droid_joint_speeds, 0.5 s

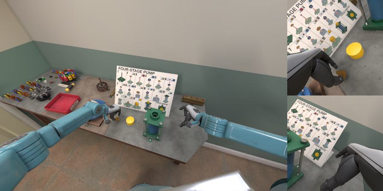R joints 3 65 -37 122 0 -48 95, 417 -300 142, 27 26 -93, 92 -34 17, 62, tips 15 -5 124, 15 99 125, 6 43 74. L joints 55 16 -77 52 69 -33 -13, 562 83 40, 0 0 -100, -72 69 0, 16, tips 15 -25 124, 15 -68 126, 7 -44 74. Torso joints 424. Base. Camera 113 -16 682, 68 -14 -72, -20 -98 0

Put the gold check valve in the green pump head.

[0.00, 0.00, 0.00, 0.00, 0.00, 0.00, 0.00, 0.35, 0.000, 0.000, 0.000, 0.000, 0.000, 0.000, 0.000, 0.000, 0.000, 0.00, -0.01, 0.00, -0.02, 0.01, 0.00, -0.02, 0.91, 0.001, -0.008, 0.001, 0.001, 0.012, 0.001, 0.000, 0.000, 0.000, 0.000, 0.000, 0.000, 0.000]
